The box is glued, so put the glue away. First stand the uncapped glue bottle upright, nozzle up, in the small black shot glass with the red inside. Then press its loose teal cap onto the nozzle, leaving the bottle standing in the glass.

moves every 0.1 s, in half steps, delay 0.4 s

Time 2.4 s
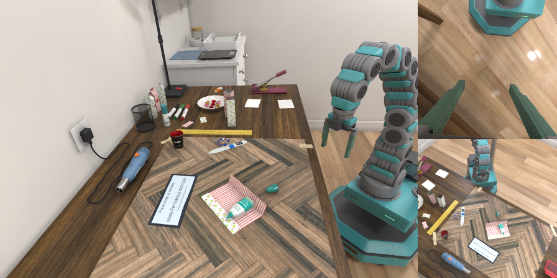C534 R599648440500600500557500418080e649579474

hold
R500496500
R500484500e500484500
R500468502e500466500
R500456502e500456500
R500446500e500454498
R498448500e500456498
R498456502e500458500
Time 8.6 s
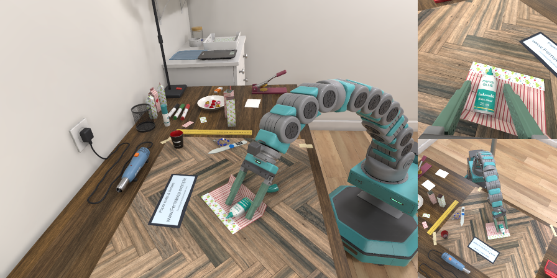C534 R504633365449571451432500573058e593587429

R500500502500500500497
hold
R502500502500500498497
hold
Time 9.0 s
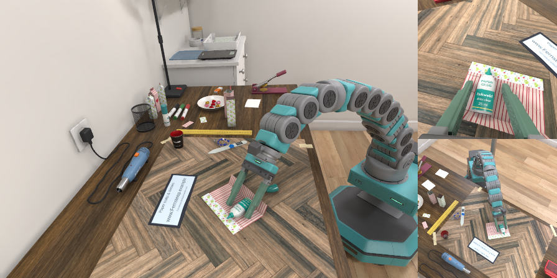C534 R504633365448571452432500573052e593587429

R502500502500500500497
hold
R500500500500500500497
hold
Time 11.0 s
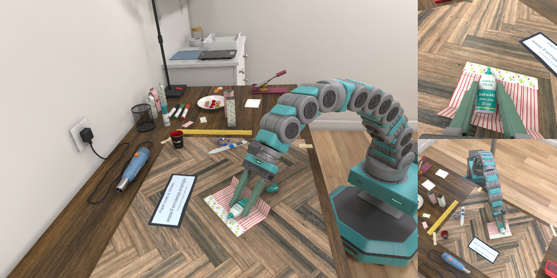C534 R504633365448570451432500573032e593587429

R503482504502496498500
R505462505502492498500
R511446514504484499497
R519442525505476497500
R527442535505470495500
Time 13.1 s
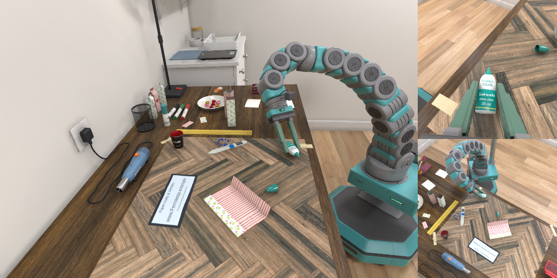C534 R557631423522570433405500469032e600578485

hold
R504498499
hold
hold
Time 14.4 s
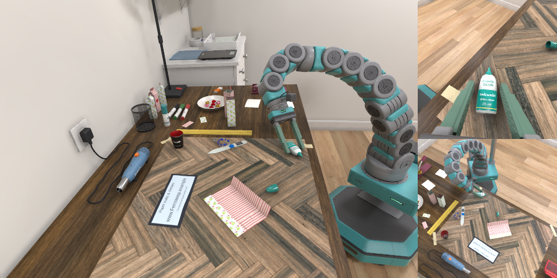C534 R558633424523570433405500467046e600577486

R504500497522500508500
R503500495535500513500
R503500495549500519500
R503500495555500522500
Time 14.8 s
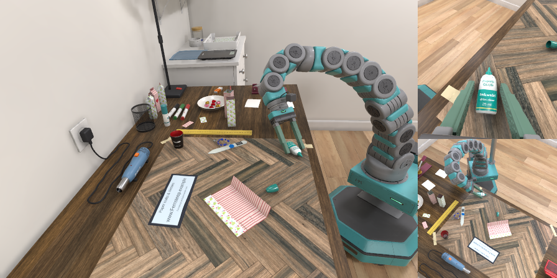C534 R558633424523572434405501468046e600576484

R501502496557500521500
R501504496557502519500
R501504496555502520500
R502502498542500516500
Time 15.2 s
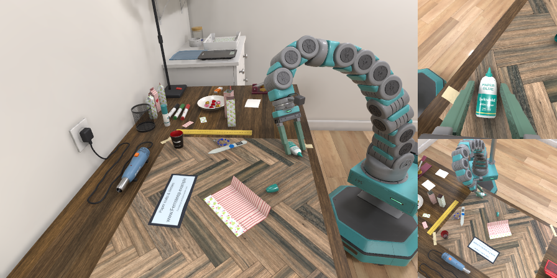C534 R558633423514590459405500467046e607567466

R502500500529500511497
hold
R502498502504500501500
R502498502500500500497
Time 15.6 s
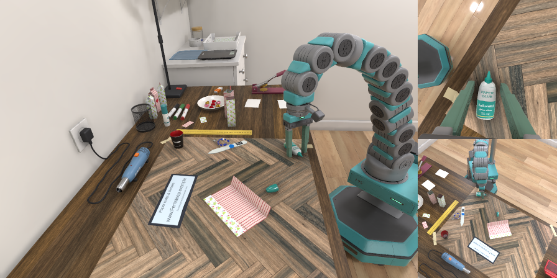C534 R558634422499600502405500468046e614566444

R502500502500500498497
R500500502498500498497
R500500502498500500497
R500500502500500500497
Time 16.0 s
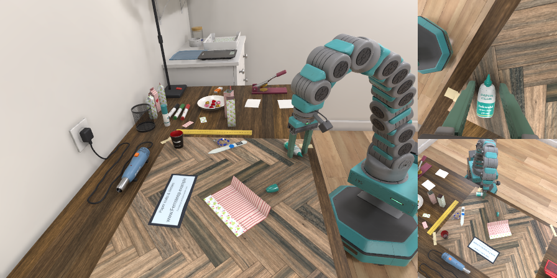C534 R559634422497600509405500468042e616567440

R500498502500500500497
R500498502500500500497
R502500502500500500497
R500500502500500500497
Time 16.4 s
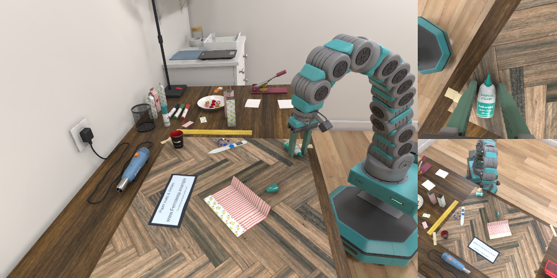C534 R559634422497600508405500468036e615567440

R500498502500500500497
R500498502500500500497
R502498502500500500497
R502498502500500500497
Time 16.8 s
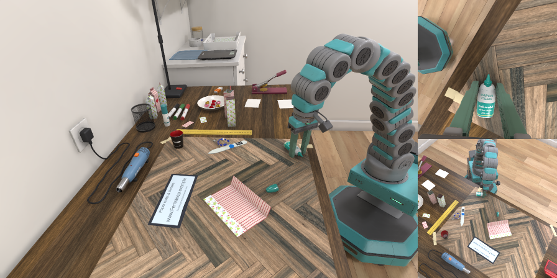C534 R559634422497600509405500468031e615567440

R500498500500500500497
R500500500500500500497
R500500502
R500498502500500500497
hold
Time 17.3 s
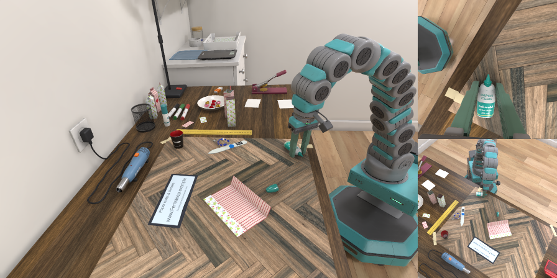C534 R559634422497600509405500468030e615567440

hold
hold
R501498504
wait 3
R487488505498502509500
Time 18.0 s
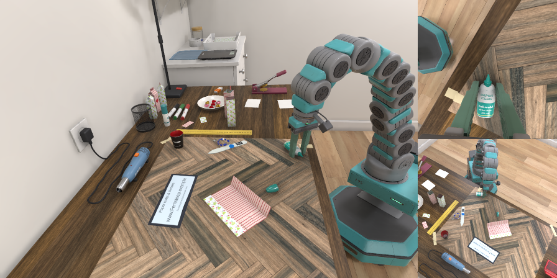C534 R559634422497600509405500468030e615567440

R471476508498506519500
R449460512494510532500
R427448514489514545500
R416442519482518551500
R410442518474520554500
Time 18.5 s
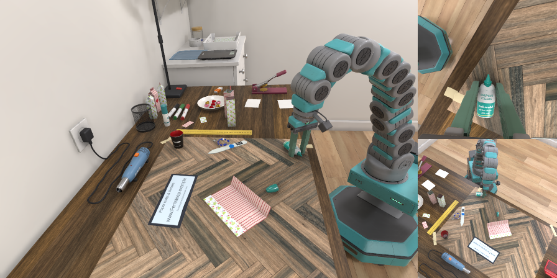C534 R556633423493599508405496470030e617566441

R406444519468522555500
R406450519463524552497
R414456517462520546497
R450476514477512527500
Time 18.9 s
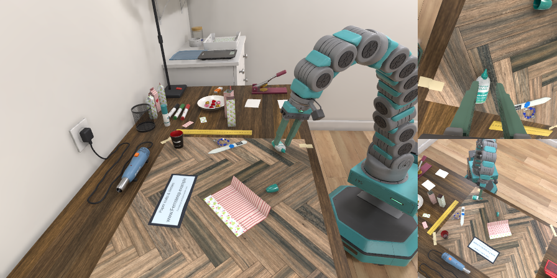C534 R541622426463593501409463483031e625562446

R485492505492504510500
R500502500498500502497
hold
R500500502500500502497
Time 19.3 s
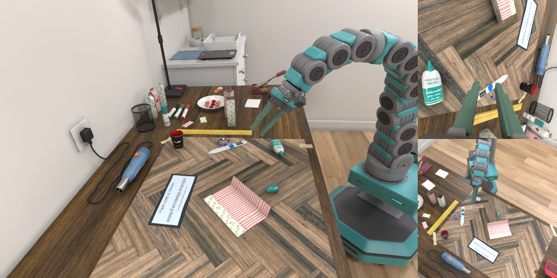C534 R522612429433573489426434509024e628561452

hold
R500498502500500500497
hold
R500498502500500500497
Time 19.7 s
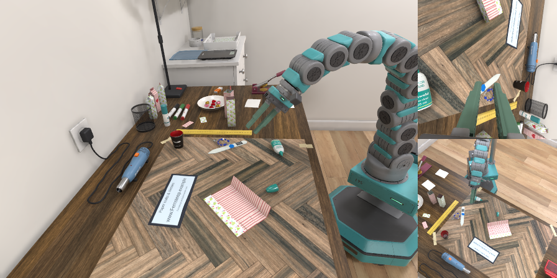C534 R521612430432572488427433510018e629562452

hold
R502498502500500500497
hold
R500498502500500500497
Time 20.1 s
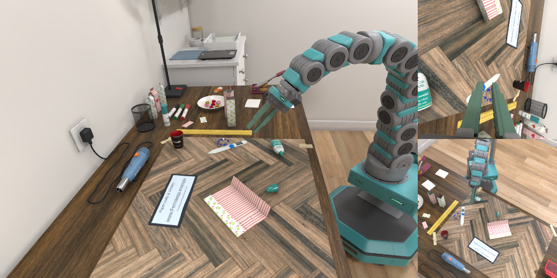C534 R521612430432572488427432510012e629562452

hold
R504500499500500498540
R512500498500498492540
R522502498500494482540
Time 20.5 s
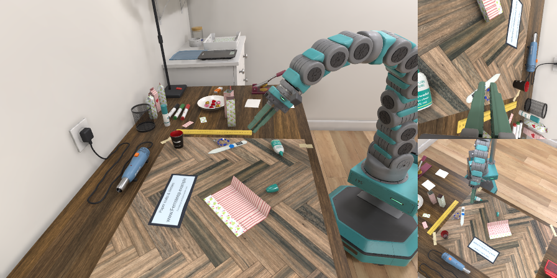C534 R521612430432572489427432510000e629562452

R538508496502492469540
R549514492502490459540
R560528492503488453540
R564540493504486450534
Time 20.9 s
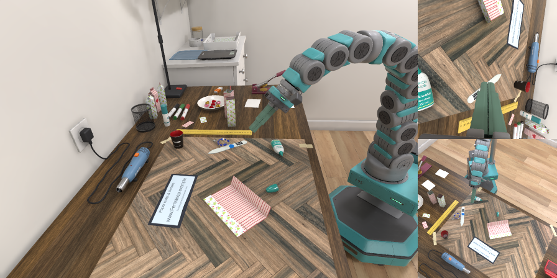C534 R524612429437577487422438508009e627561453

R562548492504486450500
R552546494502488457500
R536534497500492469500
R524520499500496482500
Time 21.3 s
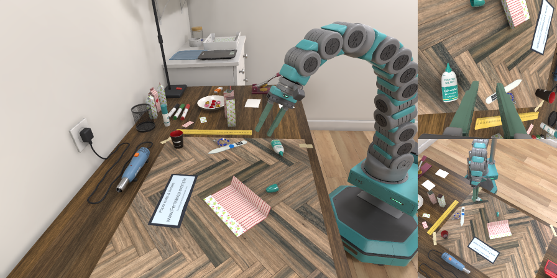C534 R534617427462591485408462501041e617562455

R512508500
hold
R500498500500498498500
hold
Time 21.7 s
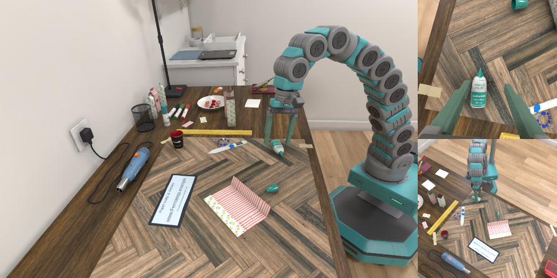C534 R543626426488598484401487494061e608566455

R500500502500500500500
R502502502500502500497
R502510502502500498500
R502522500503500493500
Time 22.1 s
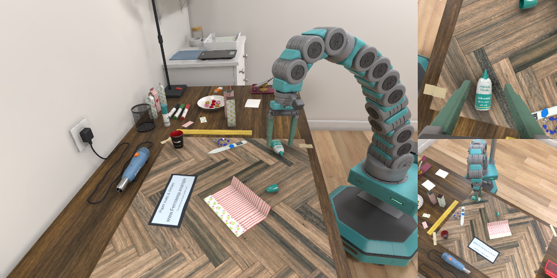C534 R544626425491598484401490493061e607566455

R502530500504500489500
R504530501504500489497
R504520501504500491500
R505508503503500493497
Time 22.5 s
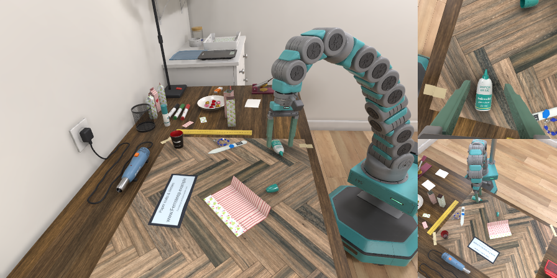C534 R544629425493599485401492493058e606567454

hold
R502500502500500500497
R502498500500500500500
R502498500500500500497
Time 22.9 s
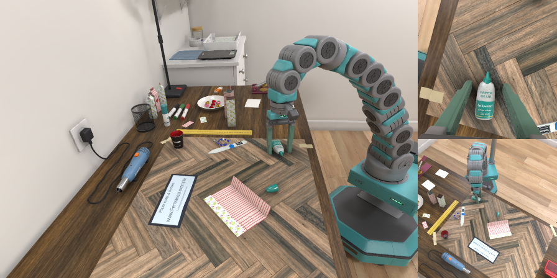C534 R545634425500599488400500493052e601571453

hold
R500500502500500500497
hold
R500498502500500500497
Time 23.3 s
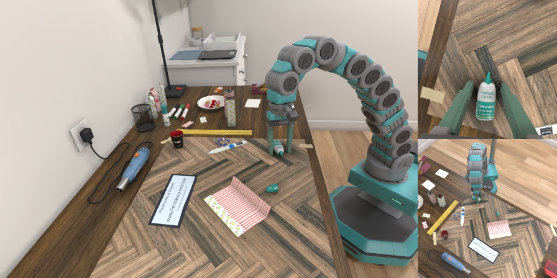C534 R545634425501599488400500493046e601571453

hold
R502498500500500500497
hold
R500498502500500500497
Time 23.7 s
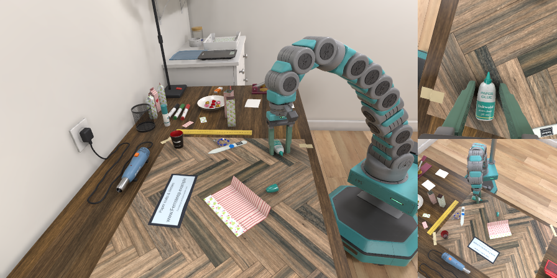C534 R545634425501599488400500493040e601571453

R500498502
R500500502500500500497
hold
R500498500500500500497
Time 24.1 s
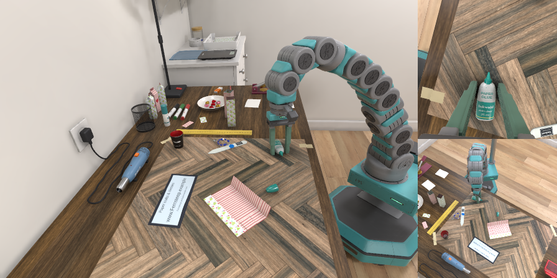C534 R545634425501599488400500493034e601571453

hold
R502498502498500500497
R502498502498500500497
R502498502500500500497
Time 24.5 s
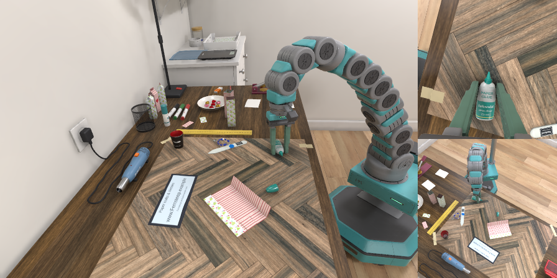C534 R545634425501599488400500493032e601571452

R500500500500500500497
hold
R500498502500500500497
hold
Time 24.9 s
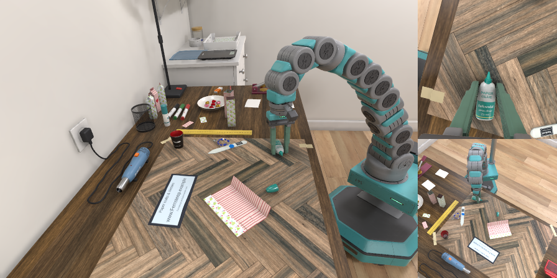C534 R545634425501599488400500493031e601571453

R495488503499502506500
R484474503499506515500
R467456507495512525500
R447440511491520535500
R429430514486526542500
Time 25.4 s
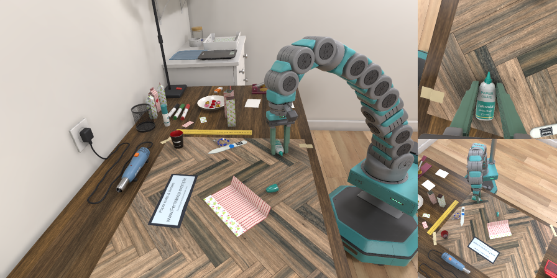C534 R544633425499599488400498494031e601570453

R419434514480530545500
R414440517474532544500
R412442518469532541500
R408446518465534540500
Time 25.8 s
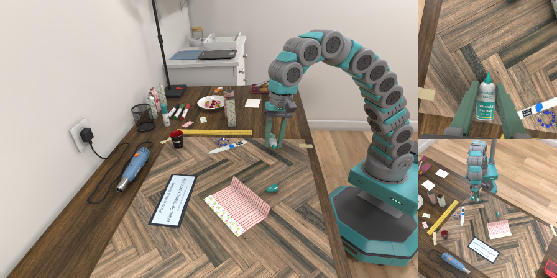C534 R535624427479596485402479505031e608565456

R406452519461534538500
R406456521458532537500
R404456521456532537500
R405464523454530536500
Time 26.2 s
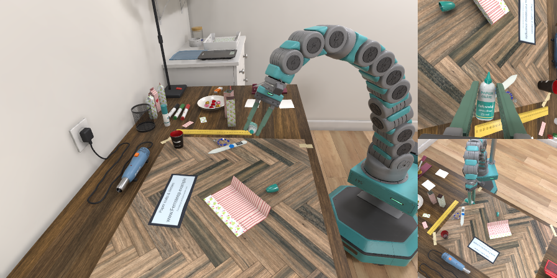C534 R516611431447581476417455534031e613564462

R403466523452530534500
R403472525452530534500
R403480525452530534500
R403486527451530532500
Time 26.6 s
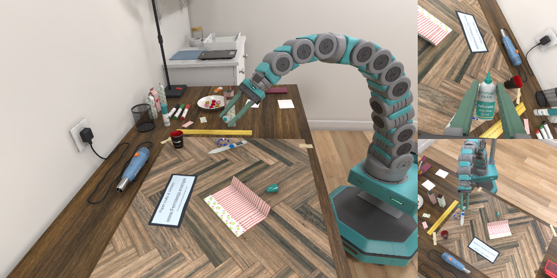C534 R493601436420552471445453569031e609568467

R406492529453532532500
R414506529457536531500
R426522527462536526500
R447526523473530518500
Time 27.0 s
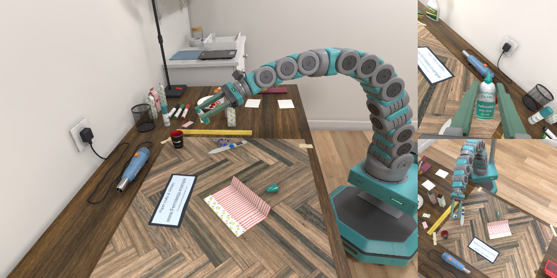C534 R471597441405522476471473592031e598578468

R468526514482522512500
R487512507491512506500
hold
R502500500
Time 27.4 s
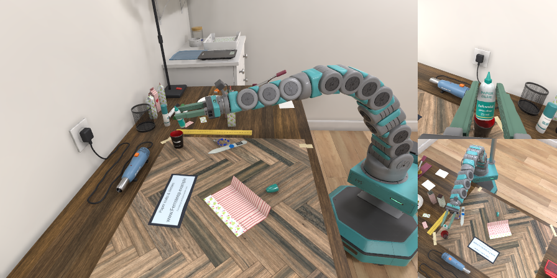C534 R455602447400501497497495600031e585591457

R502500500500502500500
hold
hold
hold
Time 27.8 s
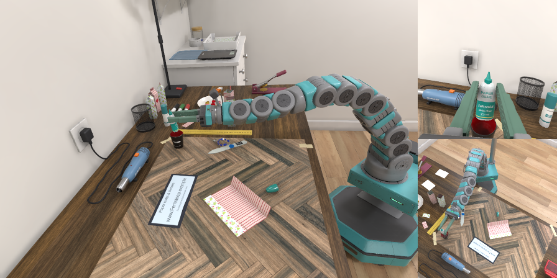C534 R453603448400499503503499600031e583594455

hold
hold
R504498499
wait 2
R502498500
hold
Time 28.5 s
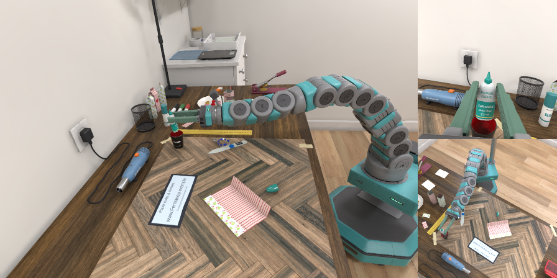C534 R453603448400499504504499600031e583594455

R502502500
R502510500
R502520502498498502500
R502532502
R502540502
R500540502e489518506
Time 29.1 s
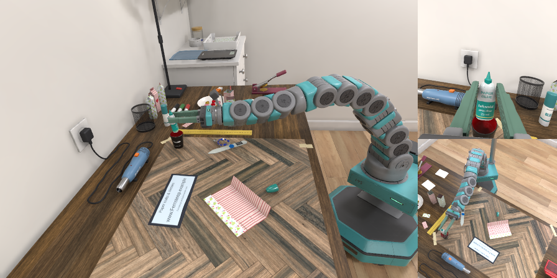C534 R453605448400499504504499600031e583594454

R502536502
R502530500
R502514502
R502506500
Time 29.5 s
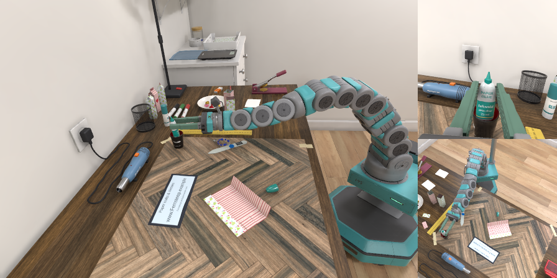C534 R453612448400498503503500600031e582598455

R502500502500500500515
hold
R502498502
hold
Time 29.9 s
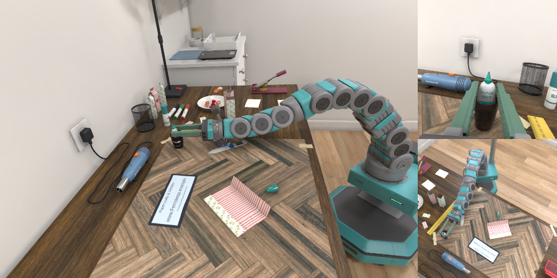C534 R453618448400498502502500600031e581600455

hold
R500498500
hold
hold
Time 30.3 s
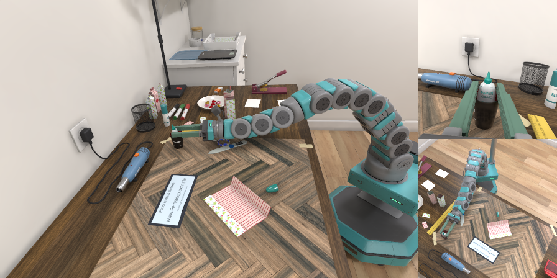C534 R453618448400498502502500600042e581600455

R508490500
R520482498500500498500
R538468488501500496500
R556462476502498491500
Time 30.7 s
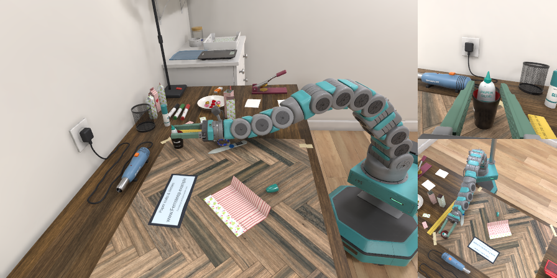C534 R453618448400498502502500600046e581600455

R576466460503496485500
R587472444502494481500
R588486431502494481500
R588496429502494481500e576458460
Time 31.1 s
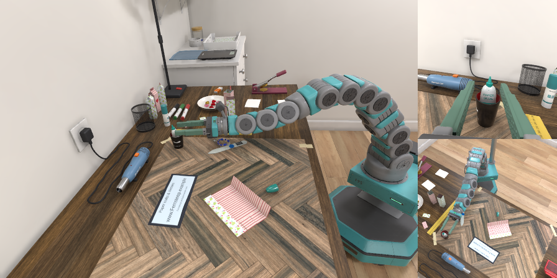C534 R463611444400503502502499600046e588593454

R583510426504494479500e563462479
R581512427504492477500
R581520425503492475500
R584522422503492475500
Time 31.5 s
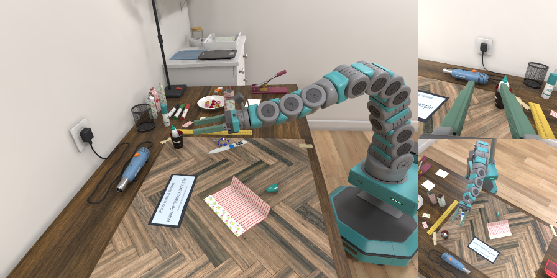C534 R482609429401516497497497600046e606581445

R588528419503492473500
R586532420504490471500
R586532420504490471500
R586530420504488469500
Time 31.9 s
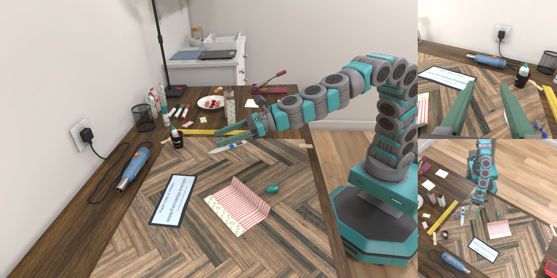C534 R497612414405531493491497600046e616574446

R585530424505488464500
R582532431505486462500
R567526446504488469500
R546518466504492479500
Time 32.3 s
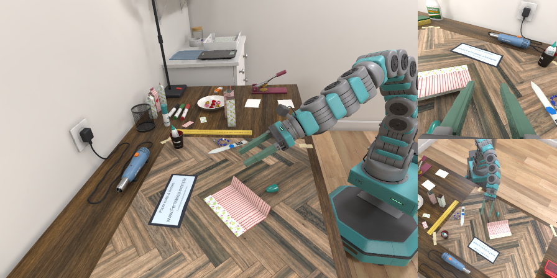C534 R516619396415551486482497598046e620572446

R523506483502496489500
hold
R500500500500500498500
R498498502
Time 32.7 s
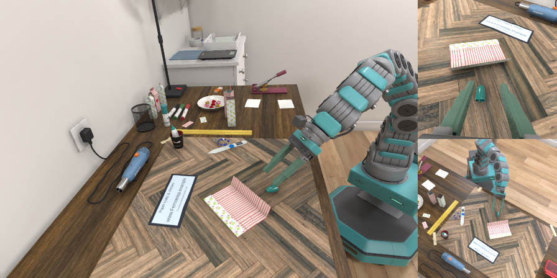C534 R530625383430569481473499596046e620573442

hold
hold
R500496502
hold
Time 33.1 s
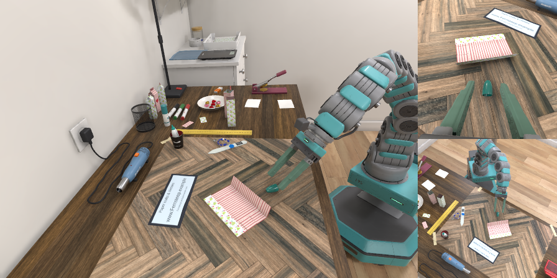C534 R531626382432571481472500596046e620573441

R499496504
hold
R498496502
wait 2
R498508502500500500490
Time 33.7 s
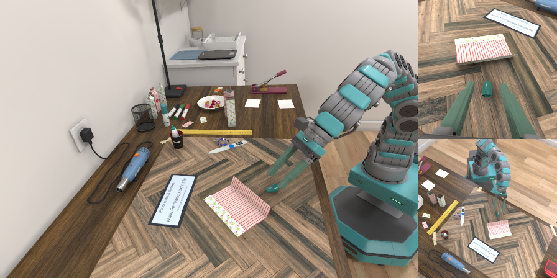C534 R531625383432571481473500596046e620573441

R494518501
R492526500500498500500
R492530500
R496524501
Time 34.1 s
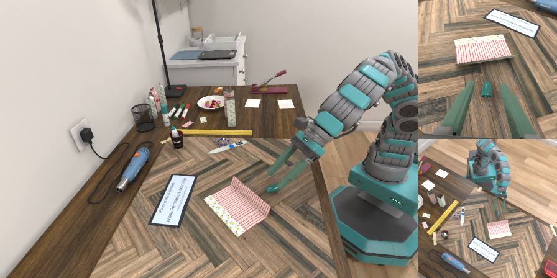C534 R530626383432571481473500596046e619573441

R500514502
R500504502
hold
R500498502498500500464
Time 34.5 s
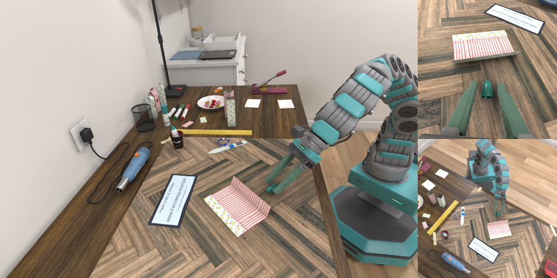C534 R529632382432571480472500596036e617576441

hold
hold
hold
hold
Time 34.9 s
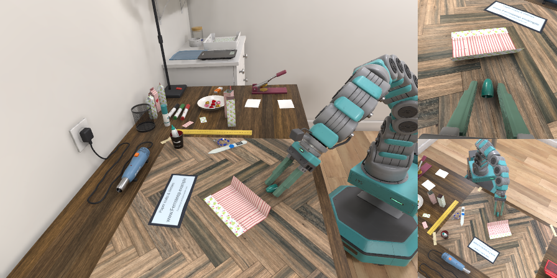C534 R529633382432571480472500596036e617576441

hold
hold
hold
hold
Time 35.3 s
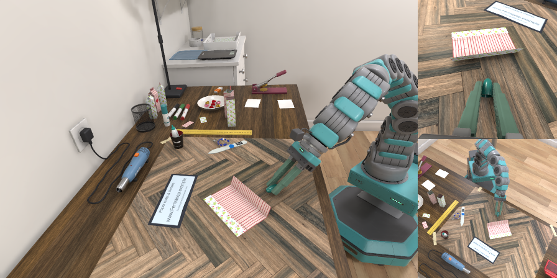C534 R529633382432571480472500596018e617576441

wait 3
R506492519500508498500e510488498
R514486542501518494500
R529480572500534490500
R540476598499550486500
R545476615501560485500
R549484621504566487500
